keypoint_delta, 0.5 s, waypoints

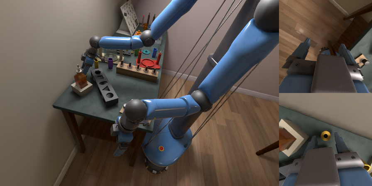R -297 620 770, -40 91 -13, -32 0 95, 56. L -14 574 254, -25 97 -6, -22 0 98, 94. Base. Camera 1439, 11 71 69, 99 -15 0

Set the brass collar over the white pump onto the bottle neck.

R492539497500499498500500498 L500500500 B500500500
